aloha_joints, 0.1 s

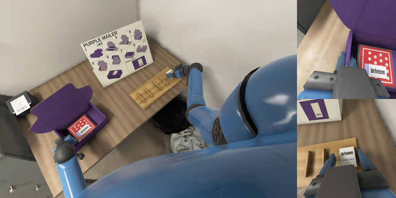R joints 36 24 62 39 -63 -65, 629 -460 818, 66 22 -72, 31 -95 0, 72. L joints 6 -18 112 -15 -54 23, 460 300 816, 62 27 -74, 40 -91 0, 13. Torso joints 689. Base. Camera 91 -28 1599, 46 -21 -86, -42 -91 0
[0.098, -0.313, 1.949, -0.263, -0.939, 0.398, 0.14, 0.631, 0.422, 1.079, 0.688, -1.097, -1.140, 0.76, 0.689, 0.000, 0.000, 0.000]

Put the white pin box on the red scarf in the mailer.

[0.098, -0.311, 1.949, -0.263, -0.944, 0.398, 0.11, 0.625, 0.434, 1.034, 0.697, -1.067, -1.159, 0.77, 0.689, 0.000, 0.000, 0.000]
